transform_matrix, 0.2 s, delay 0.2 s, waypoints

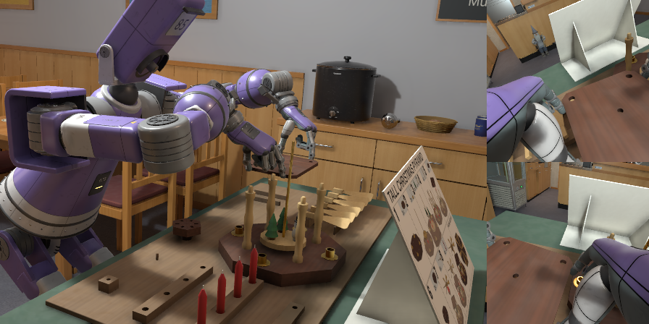R 442 143 163, 5 42 -91, 99 -10 1, 54, tips 11 0 124, 13 94 126, 7 43 73, -10 41 65. L 458 304 169, -1 -25 -97, -100 9 -1, 56, tips 12 3 125, 13 -93 125, 6 -44 72, -10 -40 64. Base. Camera 912 -962 485, -42 87 -25, 89 45 6
right matrix: 0.088 0.995 0.052 0.442 0.901 -0.102 0.421 0.143 0.424 0.010 -0.906 0.163; gripper: 0.054; thumb: 0.011 0.000 0.124; index: 0.013 0.094 0.126; middle: 0.007 0.043 0.073; ring: -0.010 0.041 0.065
left matrix: -0.089 -0.996 -0.014 0.458 -0.963 0.090 -0.254 0.304 0.254 -0.009 -0.967 0.169; gripper: 0.056; thumb: 0.012 0.003 0.125; index: 0.013 -0.093 0.125; middle: 0.006 -0.044 0.072; ring: -0.010 -0.040 0.064
base: 0.000 0.000 0.000

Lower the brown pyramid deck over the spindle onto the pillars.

right matrix: 0.103 0.992 0.079 0.480 0.866 -0.129 0.484 0.101 0.490 0.018 -0.872 0.227; gripper: 0.052; thumb: 0.015 0.001 0.124; index: 0.016 0.093 0.125; middle: 0.006 0.043 0.073; ring: -0.010 0.041 0.066
left matrix: -0.120 -0.992 -0.032 0.503 -0.939 0.124 -0.321 0.259 0.323 -0.008 -0.946 0.229; gripper: 0.055; thumb: 0.015 0.002 0.125; index: 0.015 -0.093 0.126; ring: -0.010 -0.040 0.065
